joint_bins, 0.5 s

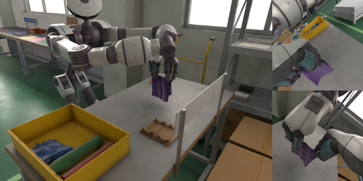R joints 119 22 -79 65 113 -75 -48, 852 30 1031, -4 0 -100, -1 100 0, 0, tips 22 45 154, 30 63 155, 6 62 153. L joints 123 38 -86 92 114 -64 -40, 752 31 1030, 3 0 -100, -1 100 0, 0, tips 20 -44 153, 32 -64 154, 5 -65 155. Torso joints 391. Base. Camera 1386 -961 1465, -56 71 -42, 78 62 1

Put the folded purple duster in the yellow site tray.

130 129 130 131 128 126 132 0 128 128 128 128 128 128 128 128 128 130 128 131 129 129 125 128 0 128 128 128 128 128 128 128 128 128 128 128 128 128
